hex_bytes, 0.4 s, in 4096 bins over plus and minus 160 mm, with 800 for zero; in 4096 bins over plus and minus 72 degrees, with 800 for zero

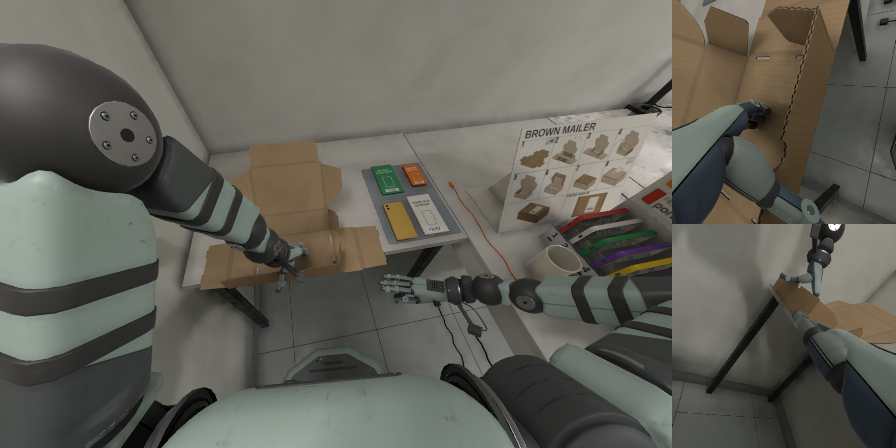R 181 615 180, -46 88 -10, -85 -40 34, 24, tips 46 87 62, 22 121 81, 4 127 89, -14 122 82. L -118 566 245, -12 95 -30, -33 -32 -89, 81, tips 13 31 88, 18 -110 90, 3 -111 90, -10 -111 88. Base. Head -5 54. Camera 1340, 0 81 58, 100 0 0

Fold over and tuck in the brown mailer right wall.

70677E96F7F67A57D3B45800800800800800800800800800800800800800800800800800800000800800800800800800800800800800800800800800800800800
